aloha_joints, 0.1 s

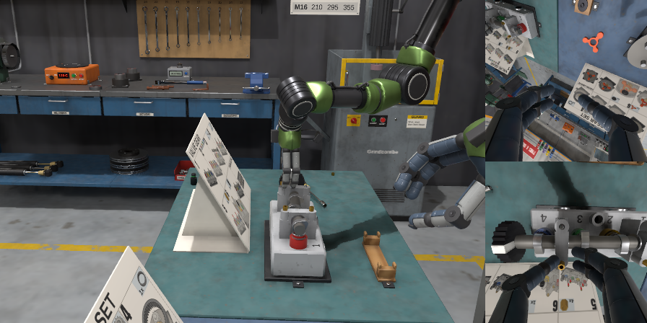R joints -32 22 73 -36 -109 -73, 533 -6 163, -1 4 -100, -12 99 5, 18, tips 0 -18 146, 12 17 147, -12 17 147. L joints 62 12 116 15 -95 -125, 409 574 356, 62 -33 -72, -1 91 -42, 36, tips 0 27 145, 12 -26 146, -12 -26 146. Torso joints 768. Base. Camera 602 1116 585, 4 -95 -32, -100 -5 1
[1.088, 0.201, 2.024, 0.265, -1.661, -2.184, 0.28, 0.000, 0.027, 0.145, 0.012, -0.026, 0.146, -0.012, -0.026, 0.146, -0.550, 0.386, 1.279, -0.622, -1.902, -1.277, 0.14, 0.000, -0.018, 0.146, 0.012, 0.017, 0.147, -0.012, 0.017, 0.147, 0.768, 0.000, 0.000, 0.000]

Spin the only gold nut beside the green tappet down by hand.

[1.087, 0.201, 2.023, 0.265, -1.661, -2.183, 0.28, 0.000, 0.026, 0.145, 0.012, -0.026, 0.147, -0.012, -0.026, 0.146, -0.552, 0.306, 1.402, -0.620, -1.755, -1.546, 0.14, 0.000, -0.018, 0.146, 0.012, 0.017, 0.147, -0.012, 0.017, 0.146, 0.768, 0.000, 0.000, 0.000]
